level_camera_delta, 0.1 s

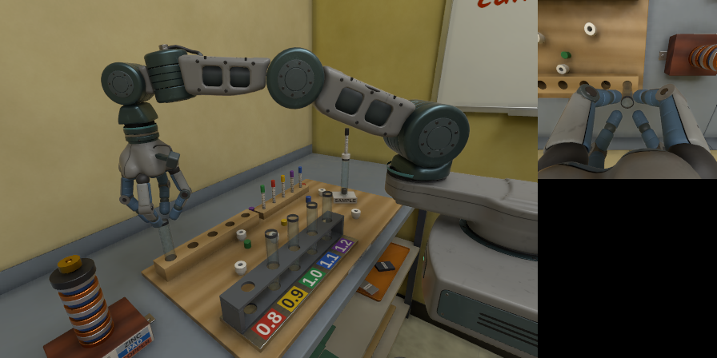R -245 263 510, 0 100 0, -100 0 -8, 33, tips 0 -26 157, 26 0 157, 0 26 157, -26 0 157. Base. Camera 424, -2 36 93, 100 6 0

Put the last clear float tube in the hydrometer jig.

R500528500500500500500t500501500i500500500m500499500r500500500 B500500500
